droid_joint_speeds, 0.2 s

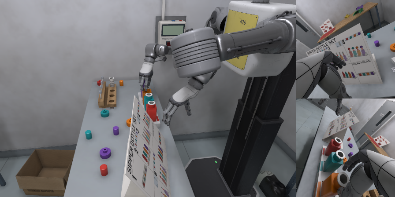R joints 5 50 -20 128 61 -67 -18, 484 -262 152, 5 2 -100, 50 86 4, 52, tips 13 19 134, 25 83 135, 7 91 135, -11 44 70. L joints 83 42 -100 138 -137 98 -42, 403 139 207, 0 0 -100, -94 -34 0, 104, tips 9 10 133, 25 -112 135, 6 -113 135, -11 -113 131. Torso joints 862. Base. Camera 623 790 696, -12 -85 -51, -99 14 1

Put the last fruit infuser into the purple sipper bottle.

[0.00, 0.00, 0.00, 0.00, 0.00, 0.00, 0.00, 0.53, 0.000, 0.000, 0.000, 0.000, 0.000, 0.000, 0.000, -0.014, 0.001, 0.000, 0.000, 0.000, 0.00, 0.00, 0.00, 0.00, 0.00, 0.00, 0.00, 0.00, 0.000, 0.000, 0.000, 0.000, 0.000, 0.000, 0.000, 0.000, 0.000, 0.000, 0.000, 0.000, 0.000, 0.000, 0.000, 0.00]
